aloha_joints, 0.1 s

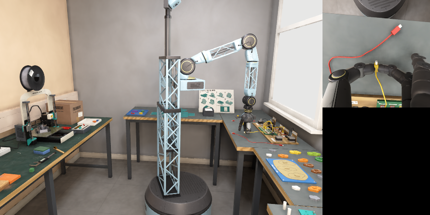R joints 20 63 0 117 -16 0 -77, 537 -173 28, 0 0 -100, 30 96 0, 4, tips 0 -15 156, 30 102 174, 0 13 160, -30 100 174. Torso joints 738. Base. Camera -506 -1774 635, 19 96 -21, 98 -19 0
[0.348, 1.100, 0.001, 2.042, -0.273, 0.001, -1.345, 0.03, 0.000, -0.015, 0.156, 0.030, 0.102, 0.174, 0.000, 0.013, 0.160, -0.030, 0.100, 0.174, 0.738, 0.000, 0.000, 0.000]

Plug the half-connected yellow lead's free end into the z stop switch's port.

[0.344, 1.082, 0.001, 2.059, -0.270, 0.000, -1.340, 0.00, 0.000, -0.010, 0.155, 0.030, 0.101, 0.174, 0.000, 0.000, 0.153, -0.030, 0.096, 0.176, 0.738, 0.000, 0.000, 0.001]
